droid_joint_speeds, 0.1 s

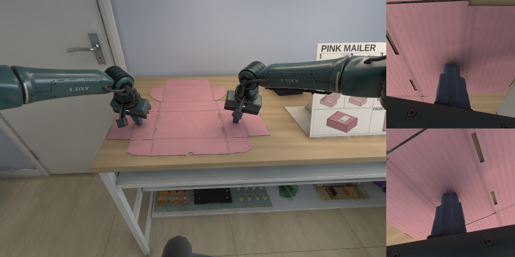R joints 101 28 -120 70 -84 58 -122, 634 -203 17, 30 0 -95, 27 96 9, 0. L joints 100 22 -118 68 -86 55 -150, 646 155 18, 36 -2 -93, 28 96 9, 0. Torso joints 344. Base. Head -4 40. Camera 113 -6 422, 76 -5 -64, -7 -100 0

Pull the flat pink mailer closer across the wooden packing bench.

[0.04, 0.05, -0.03, 0.14, -0.08, -0.06, 0.12, 0.99, 0.04, 0.07, -0.03, 0.17, -0.06, -0.02, 0.11, 1.00, -0.001, 0.000, 0.000, 0.00, 0.00, 0.00]
